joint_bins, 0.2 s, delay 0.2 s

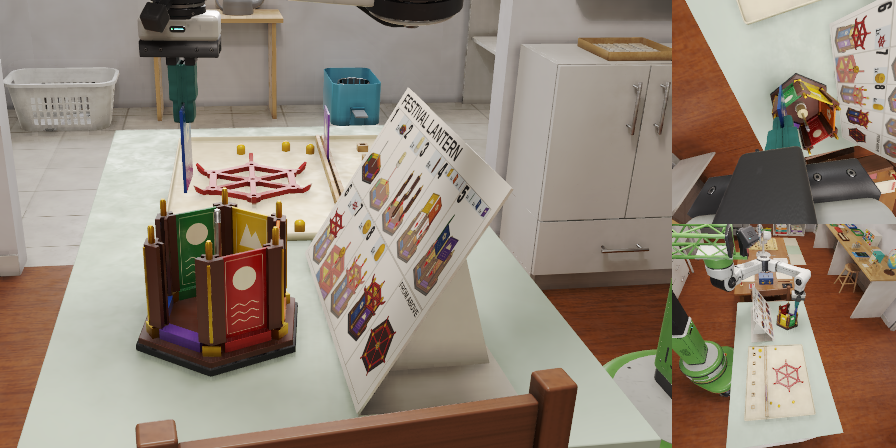R joints -56 80 87 97 -81 -95 56, 796 49 269, 0 0 -100, -99 11 0, 3. Torso joints 512. Base. Camera 768 1096 557, -15 -91 -39, -99 15 2

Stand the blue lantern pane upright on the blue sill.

125 126 129 112 132 131 148 0 128 128 128 128
